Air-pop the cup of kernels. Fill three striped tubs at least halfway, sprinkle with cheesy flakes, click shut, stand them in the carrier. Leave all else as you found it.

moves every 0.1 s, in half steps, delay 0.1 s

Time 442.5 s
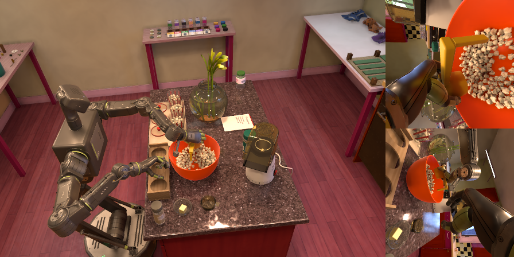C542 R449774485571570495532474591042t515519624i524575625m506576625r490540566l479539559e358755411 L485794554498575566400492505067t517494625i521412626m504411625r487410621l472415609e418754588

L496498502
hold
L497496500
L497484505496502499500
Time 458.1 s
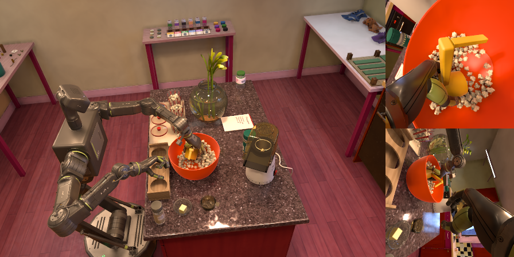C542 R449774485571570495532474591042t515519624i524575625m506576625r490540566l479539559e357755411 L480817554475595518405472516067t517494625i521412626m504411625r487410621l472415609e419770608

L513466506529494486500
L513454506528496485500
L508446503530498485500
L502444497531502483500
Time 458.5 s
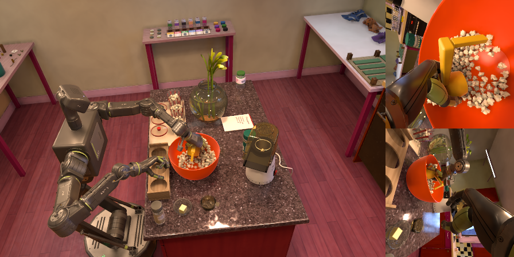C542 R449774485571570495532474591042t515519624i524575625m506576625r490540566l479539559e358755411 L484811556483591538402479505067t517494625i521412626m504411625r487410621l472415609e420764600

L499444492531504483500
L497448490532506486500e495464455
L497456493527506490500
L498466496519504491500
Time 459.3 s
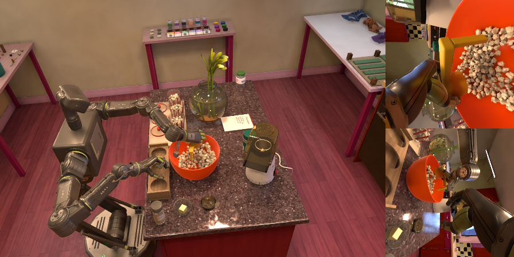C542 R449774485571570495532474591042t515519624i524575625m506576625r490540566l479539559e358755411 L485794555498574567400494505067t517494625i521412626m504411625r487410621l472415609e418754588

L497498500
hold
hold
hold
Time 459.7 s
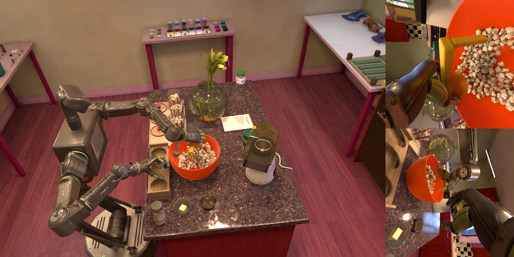C542 R449774485571570495532474591042t515519624i524575625m506576625r490540566l479539559e358755411 L485794555498574567400494505067t517494625i521412626m504411625r487410621l472415609e418754588

hold
hold
L497482508494504501500
L495466514489508502500
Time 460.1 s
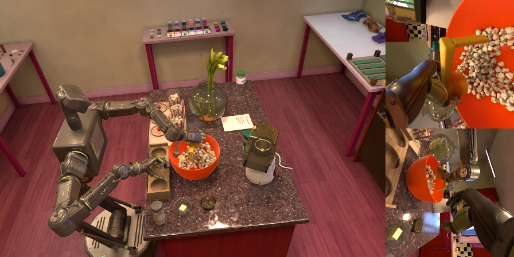C542 R449774485571570495532474591042t515519624i524575625m506576625r490540566l479539559e358755411 L485794555498574567400494505067t517494625i521412626m504411625r487410621l472415609e418754588

L490450528483510503500
L481446545482510505500
L466460566486504502500
L451482580489496502500
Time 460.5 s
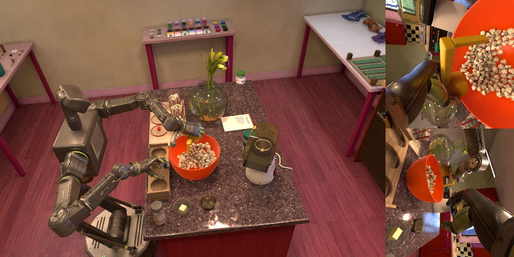C542 R449774485571570495532474591042t515519624i524575625m506576625r490540566l479539559e358755411 L484786560501581559401492512067t517494625i521412626m504411625r487410621l472415609e418749600

L444496587492492501500e480500601
L439502591494490501500e474498597
L437504593493490503500
L441506595492488501500
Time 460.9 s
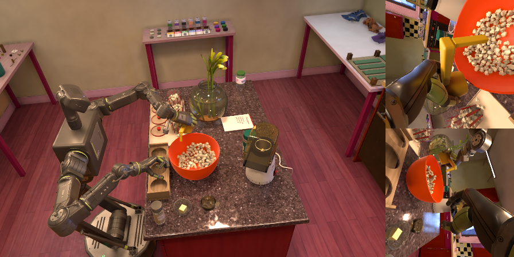C542 R449774485571570495532474591042t515519624i524575625m506576625r490540566l479539559e358755411 L472784578498585553401493509067t517494625i521412626m504411625r487410621l472415609e414749623

L447512597486486502500
L452518596479486502500
L463518584472488502500
L473514567466490503500
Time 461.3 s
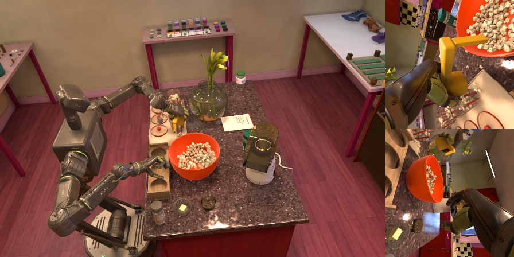C542 R449774485571570495532474591042t515519624i524575625m506576625r490540566l479539559e357755410 L461787598493590543400492501067t517494625i521412626m504411625r487410621l472415609e403753644

L485508543464494502500e451520553
L492502521464498502500e456512542
L498500510463498501500
L499500509463498501500
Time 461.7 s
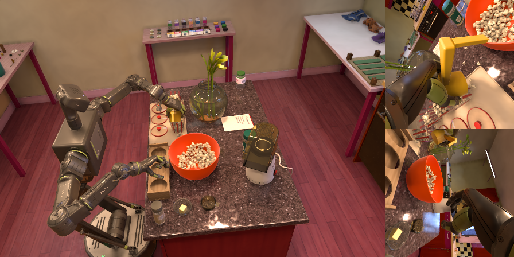C542 R449774486571570495532475591042t515519624i524575625m506576625r490540566l479539559e358755411 L457790607490598518400490499067t517494625i521412626m504411625r487410621l472415609e391758658

L499500509464500499500
L499502512464500499500
L497502515463500501500
L497502515463500501500
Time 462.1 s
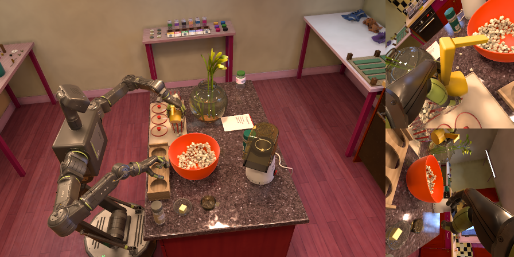C542 R449774485571570495532475591042t515519624i524575625m506576625r490540566l479539559e358755411 L457791608490599490401490501067t517494625i521412626m504411625r487410621l472415609e384762664

L499502516462500498500
L499504516462500498500
L497504518464500499500
L497502518463500501500
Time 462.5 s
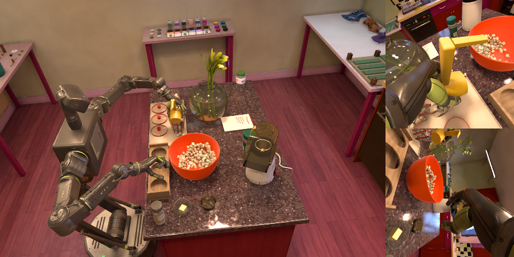C542 R449774486571570495532475591042t515519624i524575625m506576625r490540566l479539559e358755411 L457792610490592463401490504067t517494625i521412626m504411625r487410621l472415609e375766669

L499502516463500501500
L499502516463500501500
L497502518463500501500
L496500519464500499500
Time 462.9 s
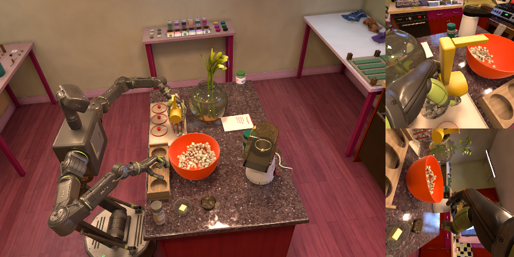C542 R449774486571570495532475591042t515519624i524575625m506576625r490540566l479539559e358755411 L457792612489578439401491507067t517494625i521412626m504411625r487410621l472415609e368770671

L497500518462498498500
L499498519461498500500
L497498518463500501500
L497498518463500501500
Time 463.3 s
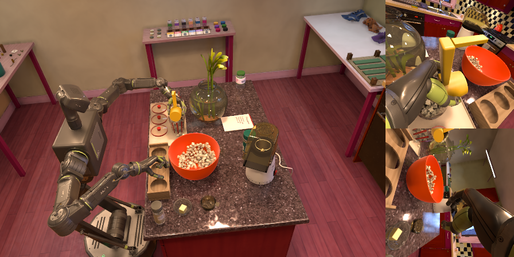C542 R449774486571570495532475591042t515519624i524575625m506576625r490540566l479539559e358755411 L457792616489558419401494508067t517494625i521412626m504411625r487410621l472415609e364773673

L497496518461500500500e494508501
L499496516461500500500e501514498
L499492516464500499500e501528496
L497492515463500501500e500538493
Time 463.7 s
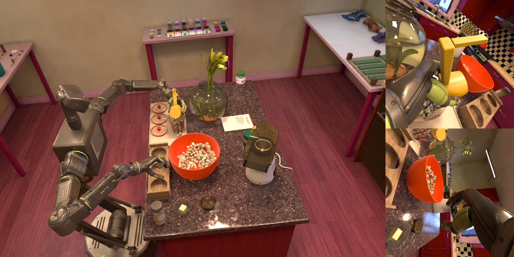C542 R449774486571570495532475591042t515519624i524575625m506576625r490540566l479539559e358755411 L457791620489533406401496510067t517494625i521412626m504411625r487410621l472415609e362776673

L495490514463500501500e501542491
L496488512466500500500e502542490
L499490509474500499500e502536490
L498492506483500500500e503526492
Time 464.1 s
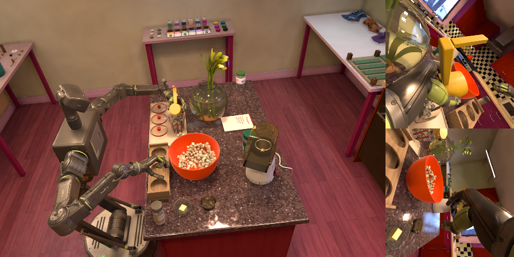C542 R449774486571570495532475591042t515519624i524575625m506576625r490540566l479539559e358755411 L457788623489507401401498510067t517494625i521412626m504411625r487410621l472415609e362784671

Le503516495
hold
hold
hold
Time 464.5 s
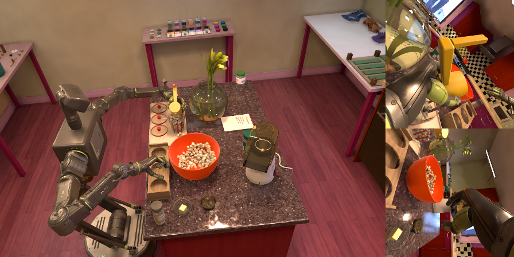C542 R449774486571570495532475591042t515519624i524575625m506576625r490540566l479539559e358755411 L457787624489499401401499511067t517494625i521412626m504411625r487410621l472415609e362788670

hold
hold
L498496496
hold
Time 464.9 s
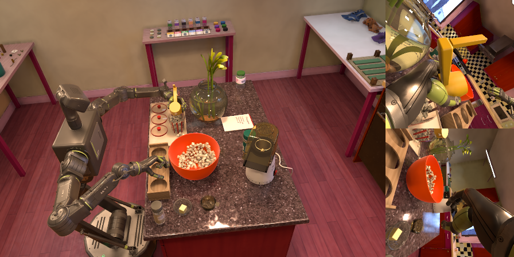C542 R449774486571570495532475591042t515519624i524575625m506576625r490540566l479539559e358755411 L457787624489499401401499511067t517494625i521412626m504411625r487410621l472415609e362788670

hold
hold
L497496498506500499500
L498496496513500499500
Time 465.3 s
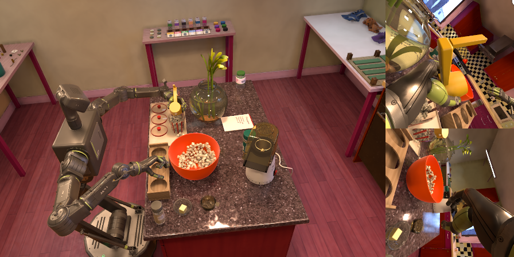C542 R449774486571570495532475591042t515519624i524575625m506576625r490540566l479539559e358755411 L457787623489499401401499511067t517494625i521412626m504411625r487410621l472415609e362788670

L497494493522500500500e503492502
L497492490532500500500
L496490488537500499500e502484504
L496490488537500499500
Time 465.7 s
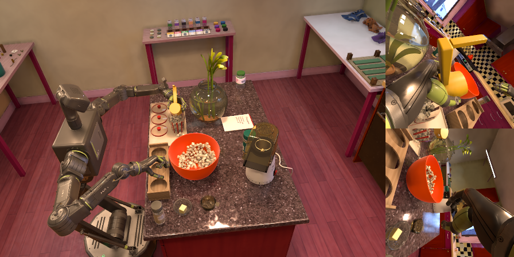C542 R449774486571570495532475591042t515519624i524575625m506576625r490540566l479539559e358755411 L457787622489514402401498511067t517494625i521412626m504411625r487410621l472415609e362785671

L498490489537500499500
L498490489537500499500
L496490488537500499500
L496490488539500500500
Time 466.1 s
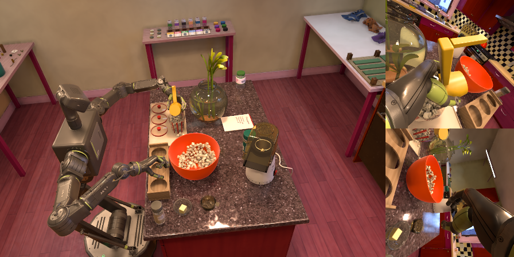C542 R449774486571570495532475591042t515519624i524575625m506576625r490540566l479539559e358755411 L457786620489541410401495510067t517494625i521412626m504411625r487410621l472415609e363781672

R498498506498500496500 L498490486539500500500
R500498517496500492500 L498492486537500499500
R504498539490498486500 L498494486537500499500
R508498559485498480500 L498492486537500499500
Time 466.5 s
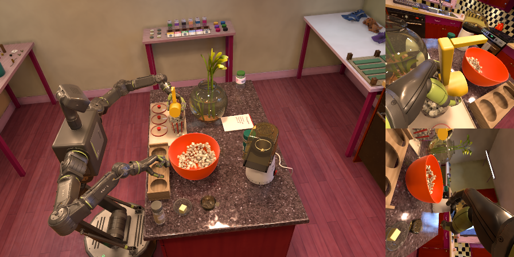C542 R449774487573568493532475592042t515519624i524575625m506576625r490540566l479539559e359754411 L457786618489565425401493508067t517494625i521412626m504411625r487410621l472415609e366776671

R507498573482496473500 L501492481533500501500
R508498579480496469500 L504492476527496504500
R510498580479496468500 L512488465514488508500
R510498580481496467500 L522484454499482512500
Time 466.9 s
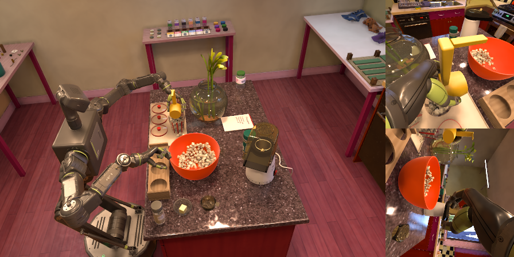C542 R452774502584553487526482595042t515519624i524575625m506576625r490540566l479539559e373748417 L457786615489582443401490504067t517494625i521412626m504411625r487410621l472415609e372774669

R508498579481496467500 L531484446489478516500
R508498579480498469500 L534482441483476517500
R511496578480498469500e584490578 L534482438480474518500
R511498578480496469500e576492583 L534480438479474517500e549494468
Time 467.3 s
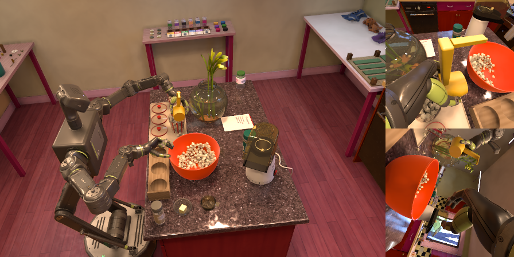C542 R455773519594529482521492597042t515519624i524575625m506576625r490540566l479539559e393746430 L464783604489577437403479490067t517494625i521412626m504411625r487410621l472415609e383774664

R509500577479496468500e568498587 L534482438480474518500
R510500576479496468500e561504587 L534482438480472518500
R515498569482498470500e550506582 L534482438480472518500
R524496560484498474500e537506572 L534480438481474516500
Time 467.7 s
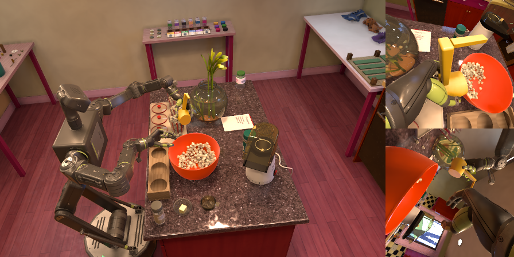C542 R458772536598504482518503598042t515519624i524575625m506576625r490540566l479539559e408745449 L472779590494566425411463475067t517494625i521412626m504411625r487410621l472415609e393773656

R540496538487498481500e521504544 L532482437481474516500
R553492515494498488500e507502517 L532482437480472518500
R549490500496498495500 L530480436480472518500
R536492494 L530482436482474519500
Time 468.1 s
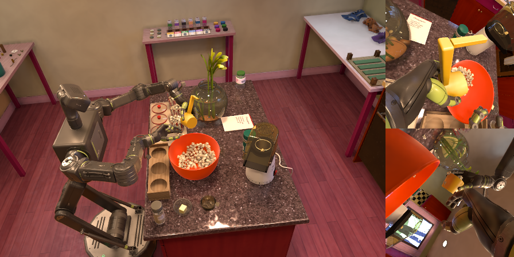C542 R467771546598488483518509598042t515519624i524575625m506576625r490540566l479539559e413746459 L480775577502553415423447465067t517494625i521412626m504411625r487410621l472415609e402771647

R517494493 L532482437481474516500
L532482437481474516500
L531482439481474516500
L527482443483476517500
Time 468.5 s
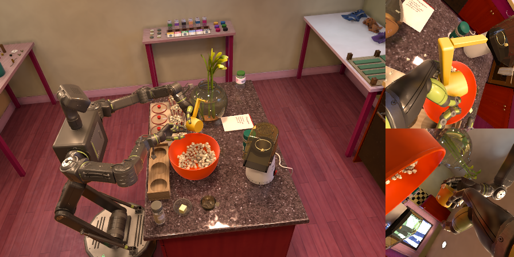C542 R472770545598487484517510598042t515519624i524575625m506576625r490540566l479539559e413746459 L488771563513542410438432460067t517494625i521412626m504411625r487410621l472415609e410769635

R498498499 L520488458486482512500
L512492472493488507500
L505494486496494502500
hold
